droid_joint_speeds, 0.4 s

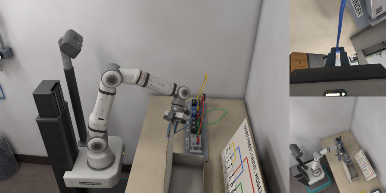R joints -11 12 106 -37 90 -28, 458 -59 75, -26 -66 -70, 79 -56 24, 11. Torso joints 222. Base. Camera 437 -1088 965, -8 84 -54, 100 7 -5

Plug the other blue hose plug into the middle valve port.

[-0.23, -0.20, 0.05, -0.20, -0.37, 0.88, 1.00, 0.000, 0.000, 0.000, 0.000]
